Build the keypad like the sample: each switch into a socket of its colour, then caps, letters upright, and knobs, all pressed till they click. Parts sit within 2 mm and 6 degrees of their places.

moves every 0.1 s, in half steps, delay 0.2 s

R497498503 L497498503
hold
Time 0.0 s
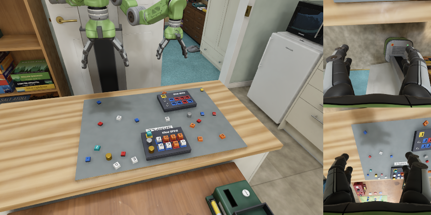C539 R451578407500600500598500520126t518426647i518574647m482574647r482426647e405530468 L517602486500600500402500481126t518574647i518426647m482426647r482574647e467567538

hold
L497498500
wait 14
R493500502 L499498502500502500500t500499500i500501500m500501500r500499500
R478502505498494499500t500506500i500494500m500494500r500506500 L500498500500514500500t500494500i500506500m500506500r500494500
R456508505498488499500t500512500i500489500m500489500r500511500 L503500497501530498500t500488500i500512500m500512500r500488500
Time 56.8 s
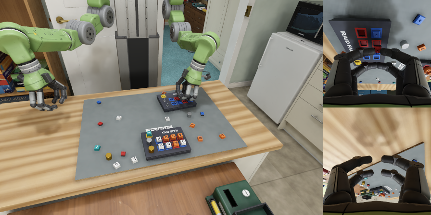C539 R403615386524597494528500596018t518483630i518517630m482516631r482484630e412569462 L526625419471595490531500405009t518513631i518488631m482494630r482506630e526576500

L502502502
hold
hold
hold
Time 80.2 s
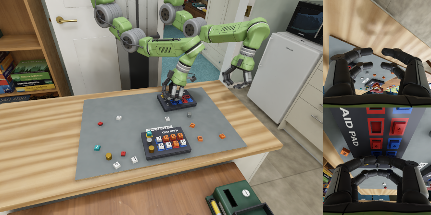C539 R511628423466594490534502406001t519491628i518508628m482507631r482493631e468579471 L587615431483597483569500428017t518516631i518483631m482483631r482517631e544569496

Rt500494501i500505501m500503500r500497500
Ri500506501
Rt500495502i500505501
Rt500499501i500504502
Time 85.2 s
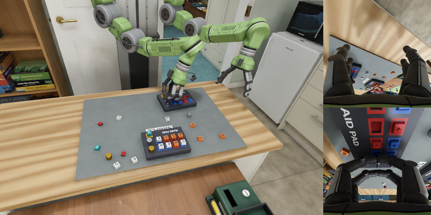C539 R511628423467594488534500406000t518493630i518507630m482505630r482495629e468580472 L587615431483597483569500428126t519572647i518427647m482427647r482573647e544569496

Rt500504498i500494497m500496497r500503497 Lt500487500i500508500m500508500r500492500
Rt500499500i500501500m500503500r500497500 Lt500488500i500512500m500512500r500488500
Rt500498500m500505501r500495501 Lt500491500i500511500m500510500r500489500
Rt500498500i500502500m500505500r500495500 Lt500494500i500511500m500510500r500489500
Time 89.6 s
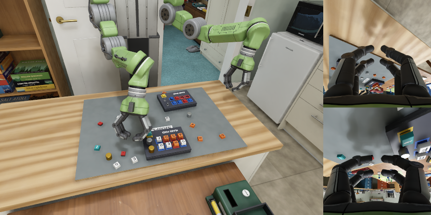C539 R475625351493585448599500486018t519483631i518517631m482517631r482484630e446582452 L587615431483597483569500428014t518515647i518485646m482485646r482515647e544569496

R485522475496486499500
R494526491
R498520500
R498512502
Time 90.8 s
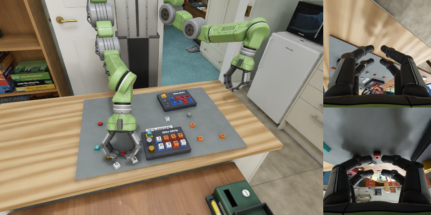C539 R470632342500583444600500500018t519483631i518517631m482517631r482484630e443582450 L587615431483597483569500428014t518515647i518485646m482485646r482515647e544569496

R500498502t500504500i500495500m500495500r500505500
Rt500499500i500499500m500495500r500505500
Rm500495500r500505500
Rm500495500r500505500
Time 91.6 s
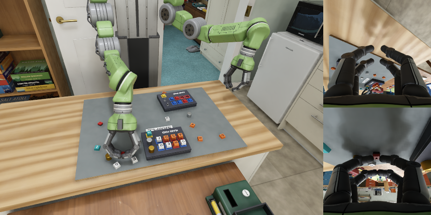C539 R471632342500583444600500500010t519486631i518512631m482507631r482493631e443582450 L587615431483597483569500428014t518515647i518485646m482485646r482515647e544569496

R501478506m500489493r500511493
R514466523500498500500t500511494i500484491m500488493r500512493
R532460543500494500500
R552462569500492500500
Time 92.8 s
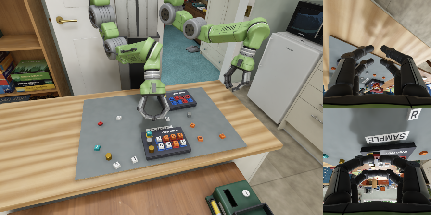C539 R501619380509583445599500515009t519487632i518512632m482506630r482494630e448590473 L587615431483597483569500428014t519515647i518485646m482485646r482515647e544569496

R578498603502488500500
R575500596500488500500
R570504591500490498500
R561506583502490498500
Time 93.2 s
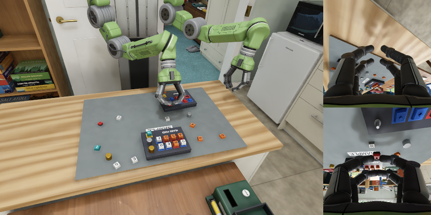C539 R518618402513583445597500523009t519487632i518512632m482506630r482494630e451591481 L587615431483597483569500428014t518515647i518485646m482485646r482515647e544569496

R555506574502492500500
R545508562500494500500
R537510550500494498500
R525516538
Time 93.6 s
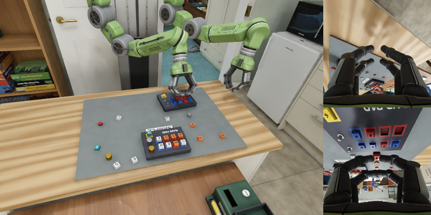C539 R531620419516583446596500529009t519487632i518513632m482506630r482494630e455591485 L587615431483597483569500428014t519515647i518485646m482485646r482515647e544569496

R515516525500496500500
R506512511
R501510504
hold
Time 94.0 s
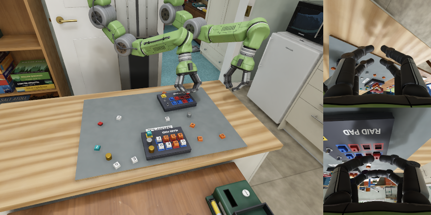C539 R537623426518583447595500532009t519487632i518513632m482506630r482494630e456591487 L587615431483597483569500428014t518515647i518485646m482485646r482515647e544569496

hold
hold
hold
hold
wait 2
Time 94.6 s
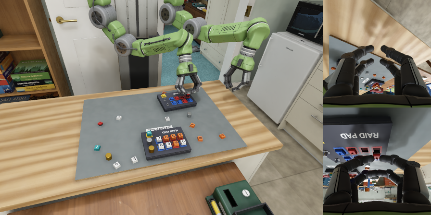C539 R537625426518583447595500532009t519487632i518513632m482506630r482494630e456591487 L587615431483597483569500428014t519515647i518485646m482485646r482515647e544569496

R498504502498498498500
R499510504
R497510504498498500500
R498506502
R498506502
R498508502
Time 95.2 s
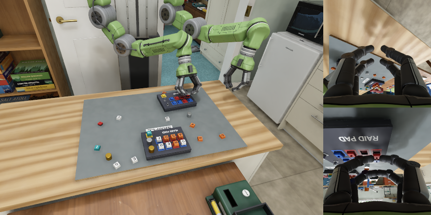C539 R537626426519582446594500533009t519487632i518513632m482506630r482494630e455592487 L587615431483597483569500428014t519515647i518485646m482485646r482515647e544569496

hold
hold
hold
hold
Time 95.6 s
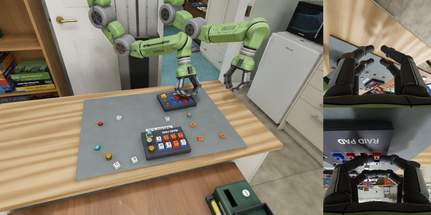C539 R537628426519582446594500533009t519487632i518512632m482506630r482494630e455592488 L587615431483597483569500428014t518515647i518485646m482485646r482515647e544569496

hold
R496508501t500515490i500477484m500482487r500518487
R493514503t500520485i500470476m500475480r500525480
R491522506i500470475m500475479r500524479
R488530508t499521485i500469475m500475479r500525480
R488534510t499521485i500469476
R486536508
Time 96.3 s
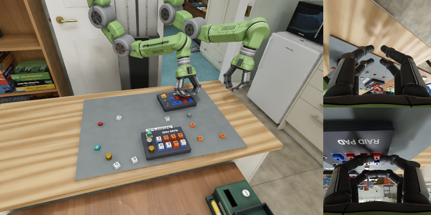C539 R537628426520582446594499533010t519487631i518513631m482505629r482495629e454593488 L587615431483597483569500428014t518515647i518485646m482485646r482515647e544569496

hold
R489534506
R493524505
R495514503
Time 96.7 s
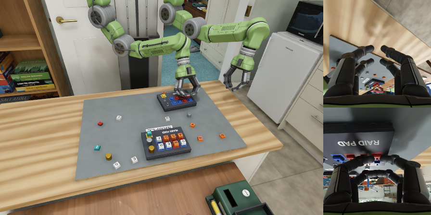C539 R537628427520582446594498533010t518488630i518513631m482505629r482495629e454593488 L587615431483597483569500428014t518515647i518485646m482485646r482515647e544569495

R498506500
R500500498
R500498498
hold
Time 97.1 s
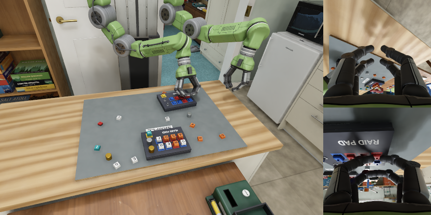C539 R537628427519583447594500533009t519488631i518513632m482505629r482495629e455593487 L587615431483597483569500428014t518515647i518485646m482485646r482515647e544569496

hold
Rt500517488i500475482m500480485r500520485
Rt500506497i500490496m500492496r500508496
Rt500499500i500500501m500500501r500500501
Rt500498500i500501500m500501500r500499500
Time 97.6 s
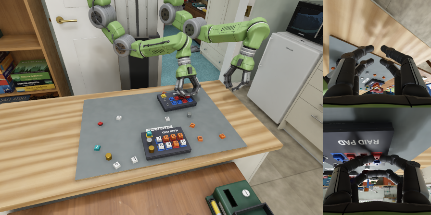C539 R537628427519582447594500533009t519488631i518513632m482505629r482495629e455593487 L587615431483597483569500428014t519515647i518485646m482485646r482515647e544569496

Rt500498500i500503500m500501499r500498499
Rt500497500i500504500m500502499r500498499
Rt500494500i500507500m500507500r500494500
Rt500494499i500507499m500508500r500492500
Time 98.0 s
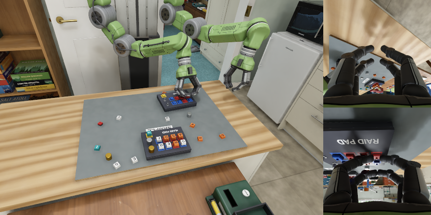C539 R537628426519582446594500533013t519485631i518514632m482508630r482493630e455592487 L587615431483597483569500428014t518515647i518485646m482485646r482515647e544569496

Rr500493501
Rt500501500i500501500m500504501r500495501
Rt500503500i500497500
hold
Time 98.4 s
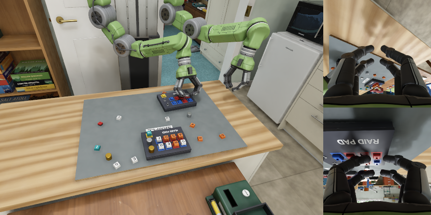C539 R537628426519582446594500533025t519480631i518520631m482515630r482485630e455593487 L587615431483597483569500428014t518515647i518485646m482485646r482515647e544569496

R498496502m500501500
R496482501
R488470498500498500500i500499500
R457470479504490501500
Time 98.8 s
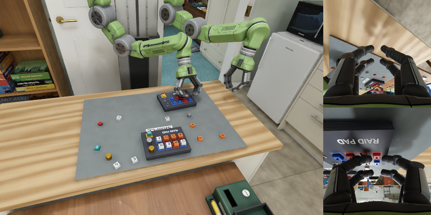C539 R537627426519582446594500533019t519483631i518517631m482516631r482484631e455592487 L587615431483597483569500428014t519515647i518485646m482485646r482515647e544569496

R420478460509482504500
R394488447513476507500
R381494440513472507500
R379498440513470507500
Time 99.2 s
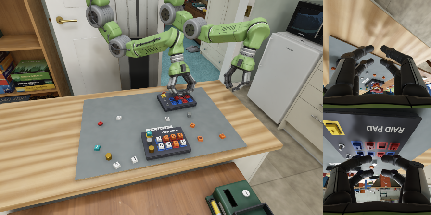C539 R523622419523586454590500545018t519483631i518517631m482517631r482484631e446594486 L587615431483597483569500428014t518515647i518485646m482485646r482515647e544569496

R379500442513472509500
R381504442512472511500
R381506442510472512500
R379508442510472512500
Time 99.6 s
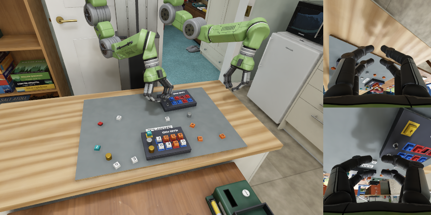C539 R497622406527591468578499563018t519483631i518517631m482517631r482484631e436594484 L587615431483597483569500428014t519515647i518485646m482485646r482515647e544569496

R379508442510472512500
R383510443509472514500
R388510446508474514500
R399512452506476511500
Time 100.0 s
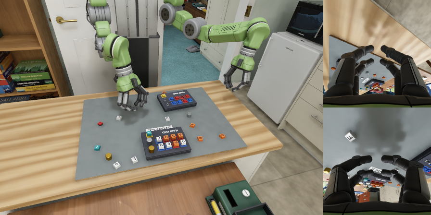C539 R471625394525595481563499578018t519483631i518517631m482517631r482484631e433591475 L587615431483597483569500428014t518515647i518485646m482485646r482515647e544569496

R410514458506478511500
R425516467504482511500
R440518474502486509500
R462524484501492506500
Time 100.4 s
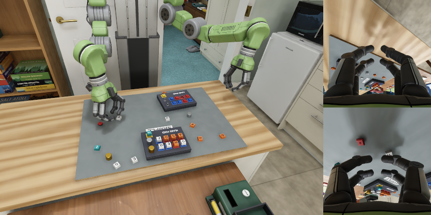C539 R451628384521597489549499587018t519483631i518517631m482517631r482484631e429587465 L587615431483597483569500428014t518515647i518485646m482485646r482515647e544569496

R481526492499496504500
R494522499500498502500
R498512502
R500504502
